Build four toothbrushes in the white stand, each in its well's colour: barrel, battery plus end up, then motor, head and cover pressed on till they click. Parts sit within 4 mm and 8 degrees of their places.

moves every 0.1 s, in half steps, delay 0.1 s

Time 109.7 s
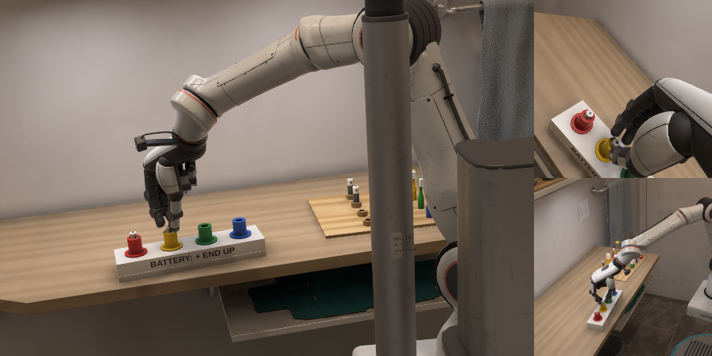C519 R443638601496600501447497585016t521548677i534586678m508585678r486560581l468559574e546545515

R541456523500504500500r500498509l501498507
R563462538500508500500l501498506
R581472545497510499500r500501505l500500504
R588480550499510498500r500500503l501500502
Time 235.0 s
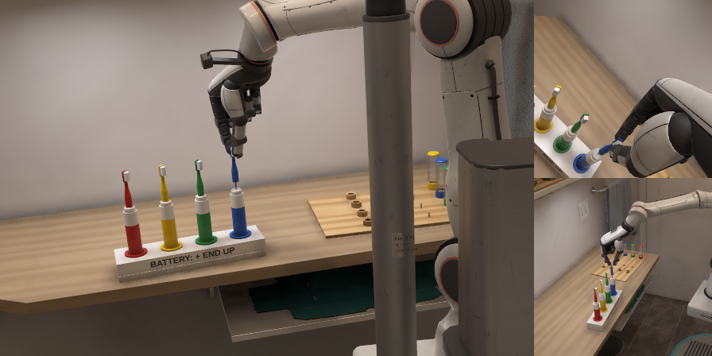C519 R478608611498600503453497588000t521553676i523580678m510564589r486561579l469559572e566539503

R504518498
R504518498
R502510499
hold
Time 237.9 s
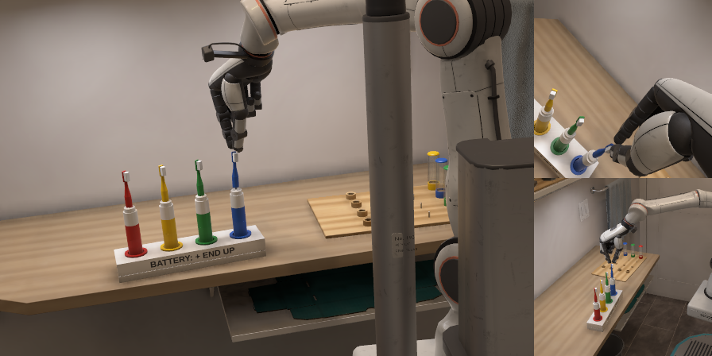C519 R478604612498600503453497588000t521554676i523575679m509562605r486557594l470555585e566539503

R504514498t500504500
R503516497t500501499i500498499
R501520497t501506498i502490497m500500498r500500498l500500498
R501528497m500500496r500501496l500501497
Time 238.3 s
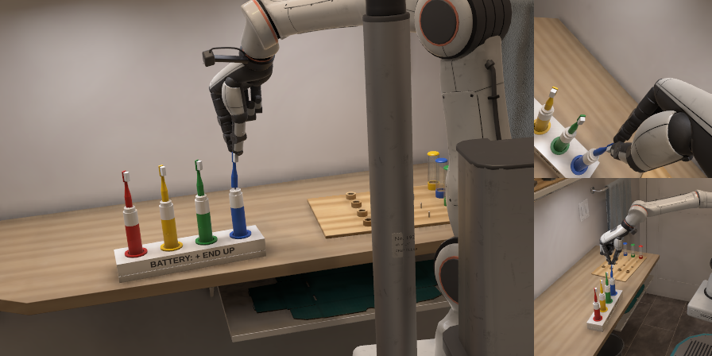C519 R478606612497600503453496588000t521555677i524572678m509562605r486557594l470555584e566539503

R501534497i501494498m500500496r500500496l500501497
R501534497m500500497r500501497l501501497
R503540497t502505499m500500498r500501498
R503548497
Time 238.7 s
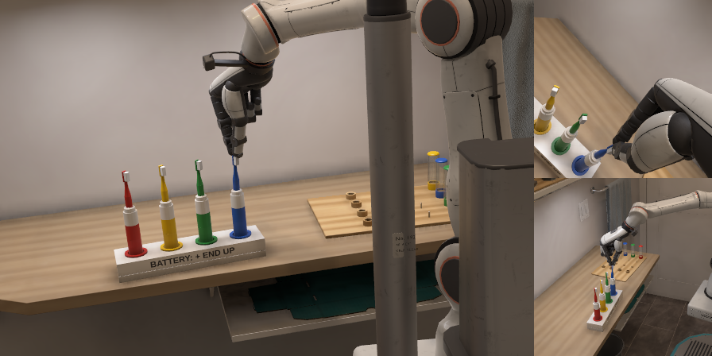C519 R478608612497600504453495588000t519558676i524570678m509562601r486557590l470556581e566539503

R501552497m500500499r500500499
R501554497
hold
R504554498
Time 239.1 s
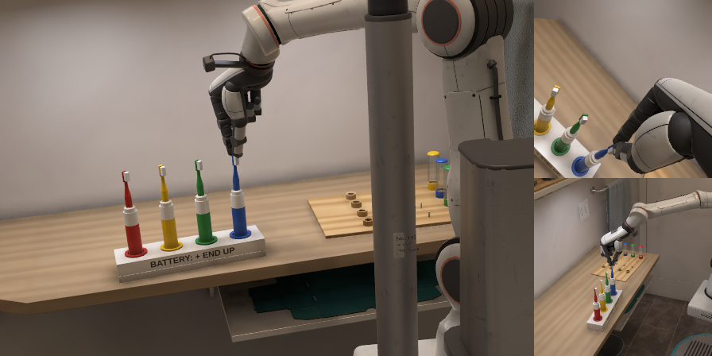C519 R478608611497600504453494588000t518559675i524571678m509562599r486558588l470557580e566539503

hold
R504552498t503503499i501494498
R504536498t501501500i500498500
R502518499t500499500i500501500
R500502500t500499500
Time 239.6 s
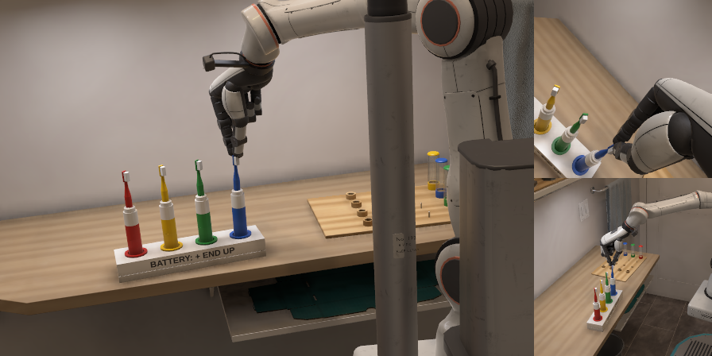C519 R478608611497600503453496588000t518559675i524572678m509562599r486558588l470557580e566539503

R500488500t500497500i500501500
R502484499t500497500i500502501
R502484499t501494501i499507501m500500501r500500501l500500501
Rt502494501i499508500m500500503r500500503l500500502
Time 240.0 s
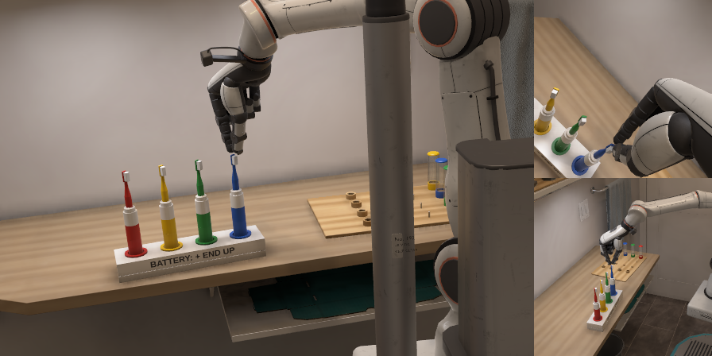C519 R478606611498600503453497588000t518555675i523575679m509562599r486558588l470557580e566539503

Rt502497501m500500505l500500502
Rt502500501i500504499r499500503l500500502
Rr499500503l500499502
Ri500501500m500500501
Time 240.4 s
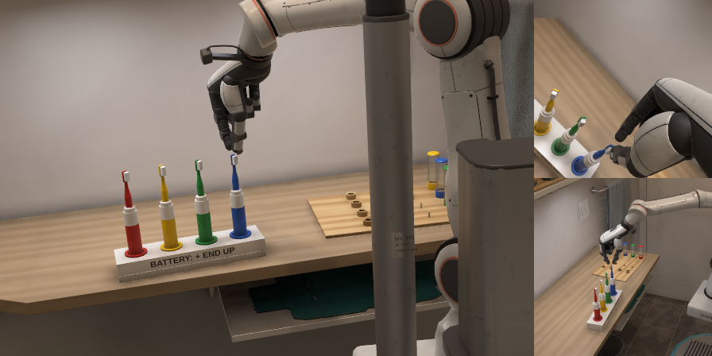C519 R478605612498600503453497588000t521552677i523581678m509562604r486558592l469556583e566539503

Rt500493502i499510502m499499507
Rt499473504i498532504m498506532
Rt500450502i506546503m497539562
Rt501446497i510547498m499572561l501500501
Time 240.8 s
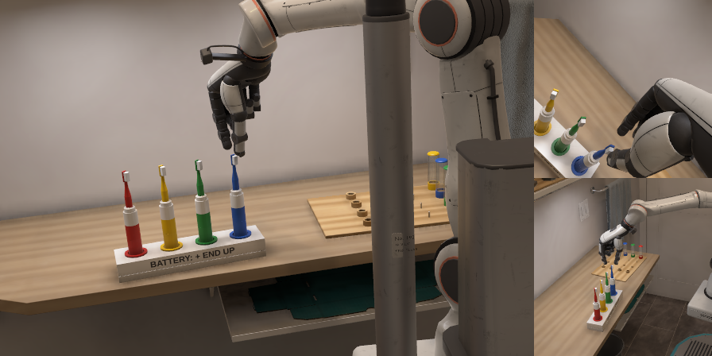C519 R478605612498600503453497588047t520524681i523614683m507571643r486558593l469556584e566539503

Rt501460494i509533495m501570535
R504498498i506519495m503547508r500499500
Rm502522500
hold
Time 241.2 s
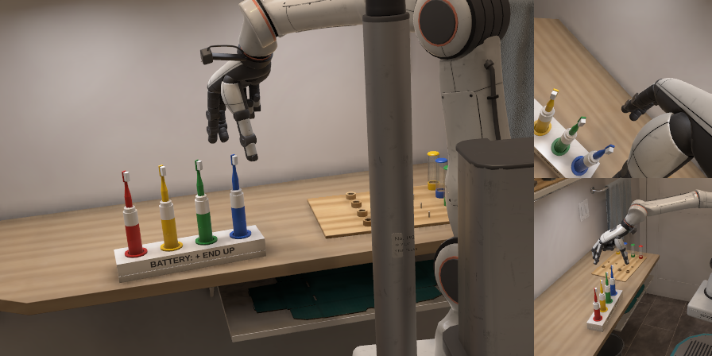C519 R478605611498600503453497588136t521485675i533645678m509643678r486557594l470556584e566539503

Rm500503500
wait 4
R514500502500504500500t500510501i500498499m500495500
R527500507500508500500t500516501i500493499m500489500
R543502513500512500500t500516501i500491499m500488500
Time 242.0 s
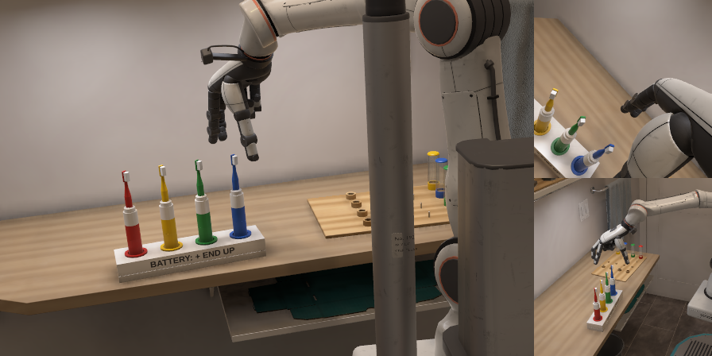C519 R479605612498600503455497589132t521491676i533642679m509646678r486557594l470556584e566539503

R554504518500516500500t500513500i500490499m500488500
R565504519498520501500t500513500i500487500m500488500
R573504522499522498500t500514500i500486500m500488500
R577506525499522498500t500513500i500486500m500488500
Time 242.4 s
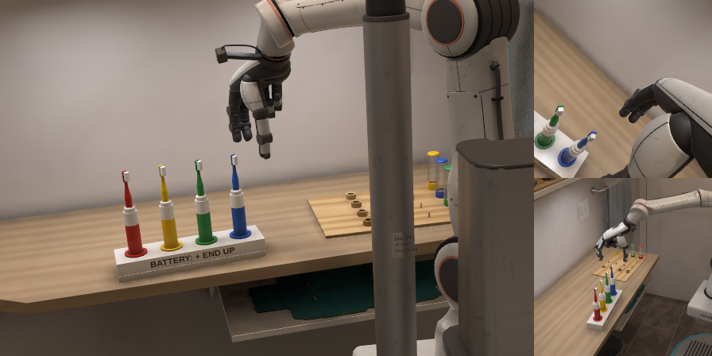C519 R490606616497600502465497594102t521507676i533629678m509631678r486557594l470556584e568539501

R575506526500522500500t500511500i500487500m500488500
R577508525499522498500t500510500i500488500m500488500
R576506523499522498500t500508500i500488500m500488500
R577506525499522498500t500508500i500489500m500488500
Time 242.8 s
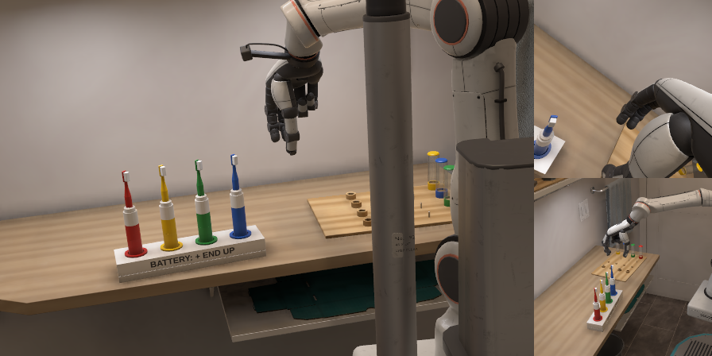C519 R506608621498600502482498598069t521522676i533611678m509615678r486557594l470556584e570538499

R577508525501522497500t500508500i500489500m500488500
R577508525501522497500t500509500i500491500m500488500
R576508523499524498500t500508500i500496500m500495500
R577508525499524498500t500503500i500498500m500495500
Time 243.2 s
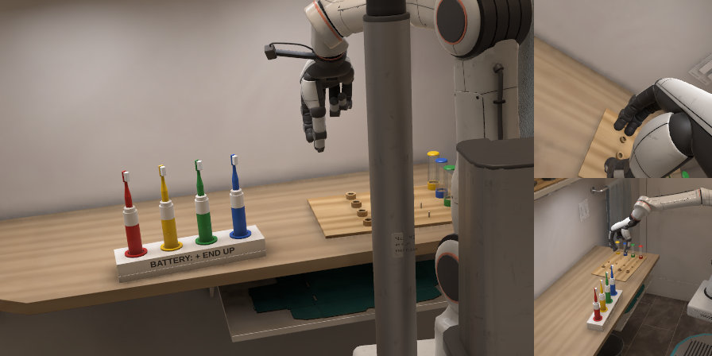C519 R523610627498600502499498600044t521533677i533597678m509600678r486557594l470556584e571538498

R575510526501522497500t500503500
R577510525501522497500t500502499i500498500
R576510523499522498500t500501500i500499500
R576510523499522498500t500504499i500499500m500498499
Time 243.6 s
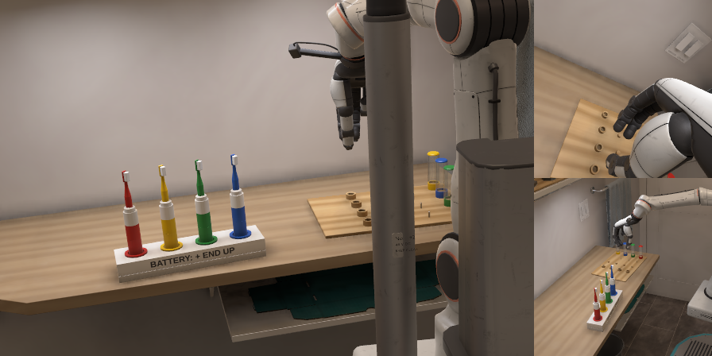C519 R539612633498600501516499599036t521538676i533595678m509595678r486557594l470556584e571538500

R577512525499524498500t501511498i500496499m500494498r500501496l500501497
R575512526501524497500t500501500i501500500m500499500r500501500l501500500
R574514524501522497500t500496501m500502501r500500501l500500501
R574516524499522498500
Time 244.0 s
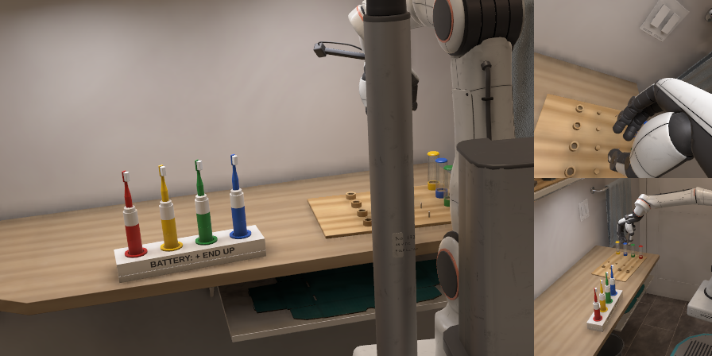C519 R556615638498600501533500594025t522545675i533592677m509591677r486557592l470556583e571539504

R575516526499522498500
R572516525501522497500m500501500
R573518522501522497500
R573522522501522497500
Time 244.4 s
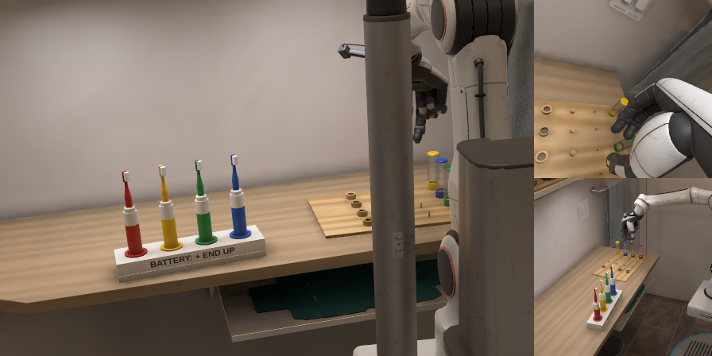C519 R574619644499600500550501586034t522539676i534594678m509594678r486557594l469556584e571540512

R570524524501522497500
R567528523501520497500
R561532519499518498500
R548536514499514498500
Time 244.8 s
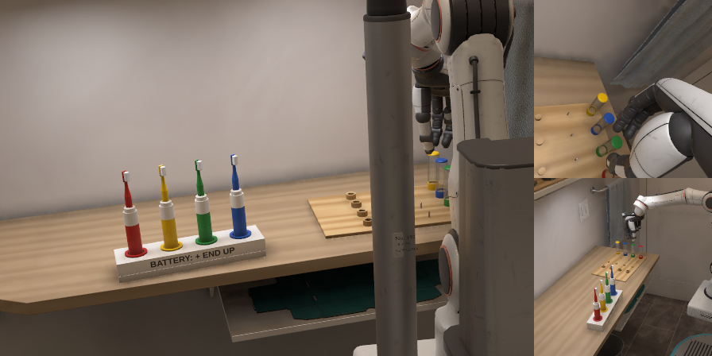C519 R588624649499600500562500579034t522538676i534594678m509595678r486557594l469556584e573541518

R530536508501510497500
R515528504
R506522499
R501512497
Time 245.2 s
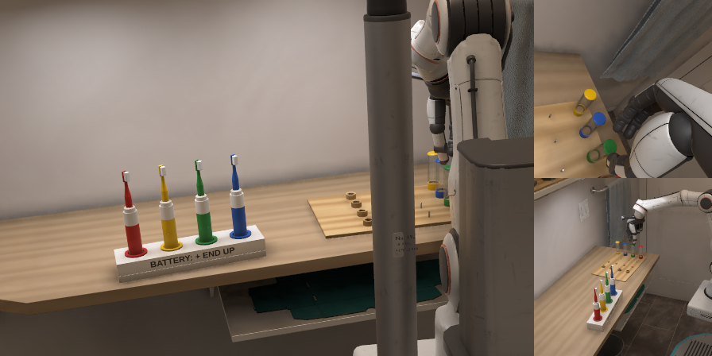C519 R595632652500600500568500574034t522538676i534594678m509595678r486557594l469556584e574543523

hold
hold
hold
hold
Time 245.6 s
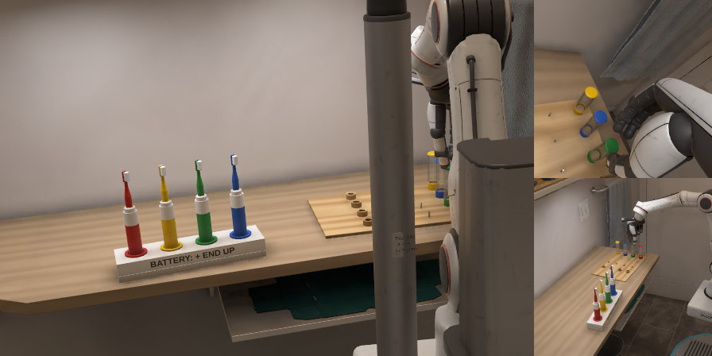C519 R595634652500600500568500574034t522538676i534594678m509595678r486557594l469556584e574543524

hold
R499496498
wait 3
R499514498
R497530497t500502500i500498500m500498500
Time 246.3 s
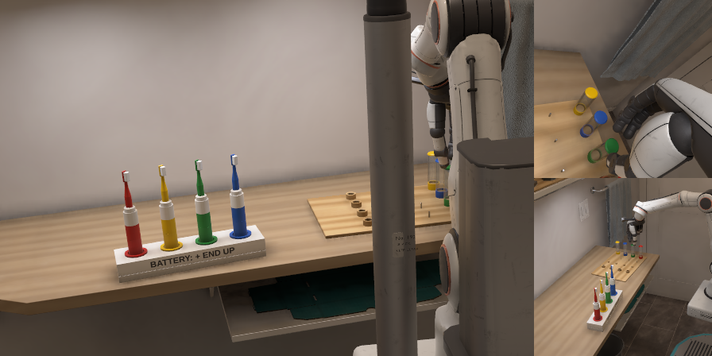C519 R595634652500600500568500574034t522538676i534594678m509595678r486557594l469556584e574543524

R497534497t500504500i500496500m500495500
R499526498t500504500
R501516497t500504500i499496500m500495500
Rt500503500i500496500m500495500
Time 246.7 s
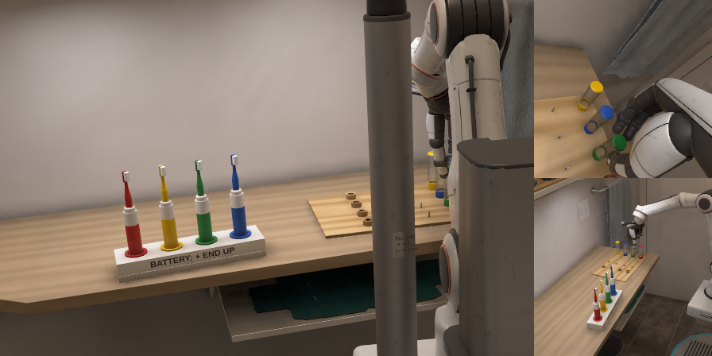C519 R595640652500600500568500574027t522542676i534591678m509591678r486557594l469556584e573544525

Rt500503500i500496500m500495500
Rt500499500i500501500m500495500
Rt500502500i499500500m500499500
Rt500507498i499497499m500499498r500500498l501500498
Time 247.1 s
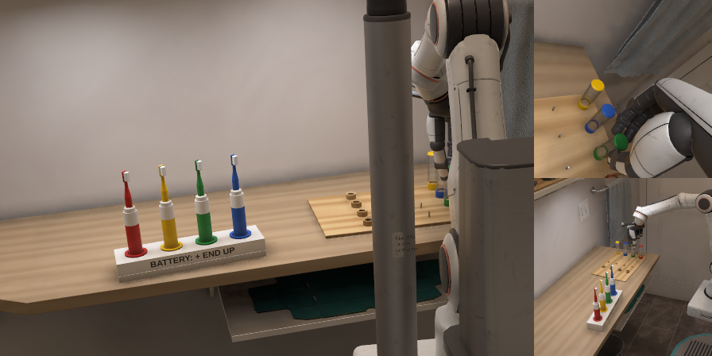C519 R595641652500600500568500574022t522543677i534588678m509586678r486557594l469556584e574544525

Rt500510497m500498498r500500496l501501496
Rt500505499i500498500m500498499r500500496
R501496497t500505499i500497499m500497499r500500496l501501496
R501480497t500506499i499496499m500496499r500500496l501501497
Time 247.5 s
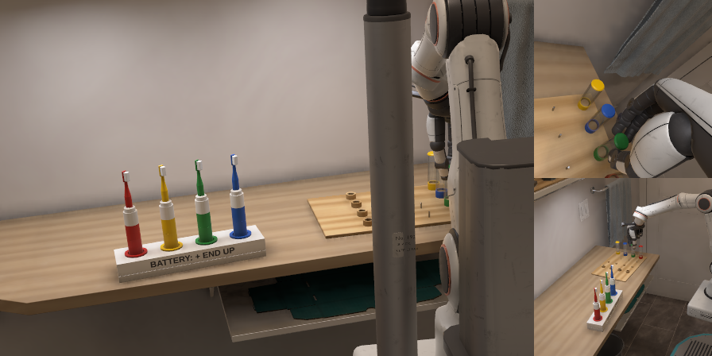C519 R595641652500600500568500574021t522545676i534588678m509587678r486557590l470557581e574544525

R499460498t501507498r500501496l501501497
R491434495500498500500t501508498i499496499m500496499r500501496l500501497
R479418492500494500500r500501496l500501497
R459412486500488500500t500509498i500495499m500495498r500501496l500501497
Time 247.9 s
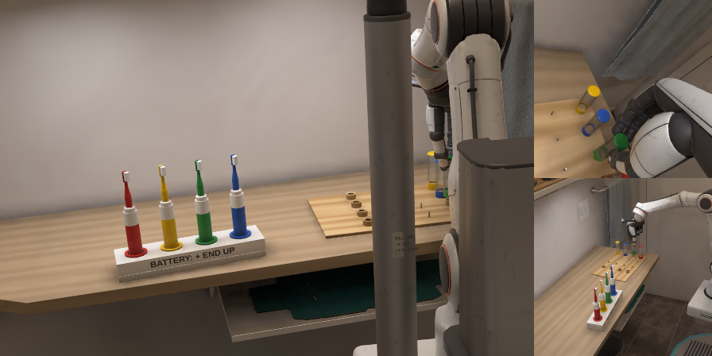C519 R594633651500600500567500574020t522545676i533588678m509586678r486558585l470558577e573543523

R440420479498484501500t500510498r500501496l500501497
R425430474500480500500t501511497i499494498m500494497r500501497
R416442470500476500500r499502498
R411450468498474501500l500500499
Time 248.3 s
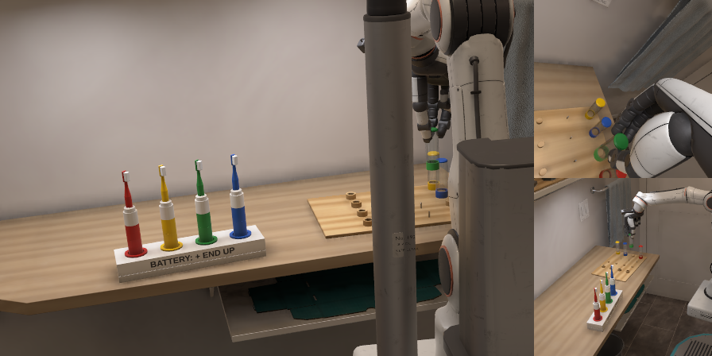C519 R582616648501600501559499581020t522545676i534587678m509586678r486559581l469559573e572540514

R406456467498474501500
R405462468499472503500
R404466466499472503500
R403468465499472503500
